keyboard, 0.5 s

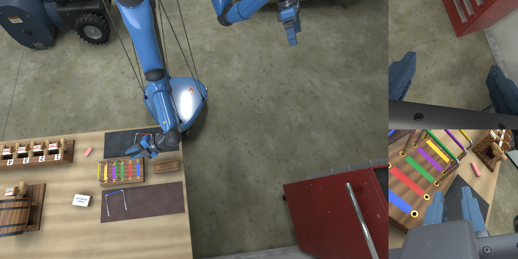R -283 867 208, -88 43 -21, -47 -71 52, 24. L 416 613 641, 48 77 -42, -42 -21 -88, 94. Base. Camera 964, 0 94 35, 100 0 0

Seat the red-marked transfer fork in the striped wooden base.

R> d13 f11 w62 k18 e22 l21
